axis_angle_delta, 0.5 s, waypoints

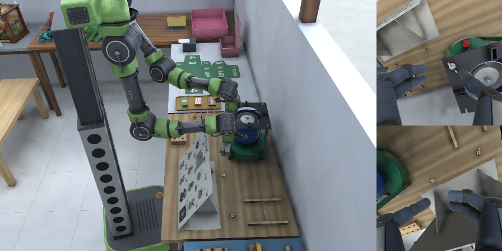R 474 -289 229, 0 0 -100, -57 -82 0, 30, tips 0 -24 130, 12 23 131, -12 23 131. L 527 -159 284, -5 -5 -100, 66 75 -7, 60, tips 0 48 145, 12 -30 131, -12 -30 131. Base. Camera 80 -1319 1327, 15 74 -65, 97 -23 -4

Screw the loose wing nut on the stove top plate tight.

right position: 0.0 0.0 0.0; gripper: 3.0; thumb: 0.0 0.0 0.0; index: 0.0 0.0 0.0; middle: 0.0 0.0 0.0
left position: 1.1 1.3 -1.0; rotation: 0.10 -0.06 0.99 20.4; gripper: 4.2; thumb: 0.0 -1.6 -1.5; index: 0.0 0.5 0.0; middle: 0.0 0.4 0.0
base: 0.0 0.0 0.0
